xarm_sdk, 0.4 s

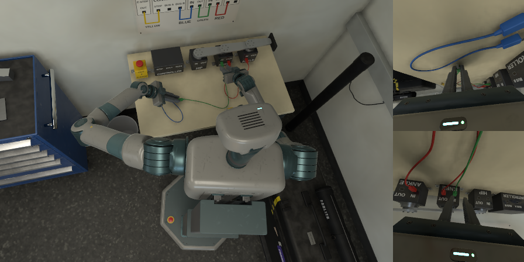R 719 -63 90, 73 30 -61, -33 94 6, 28. L 540 198 22, 17 -72 -68, 98 22 1, 12. Base. Camera -160 185 1395, 35 -7 -93, 2 -100 8
right.set_servo_cartesian([719.4, -63.1, 90.3, 174.4, 51.9, -165.0])
right.set_gripper_position(185)
left.set_servo_cartesian([539.6, 198.3, 21.7, 179.5, 47.5, 102.5])
left.set_gripper_position(78)
base.move(0.0, 0.0, 0.0)

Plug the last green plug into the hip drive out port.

right.set_servo_cartesian([655.6, -37.5, 129.1, 148.6, 47.5, -162.6])
left.set_servo_cartesian([539.6, 198.5, 19.8, 179.6, 47.2, 102.6])
left.set_gripper_position(0)
base.move(0.3, 0.0, 0.0)
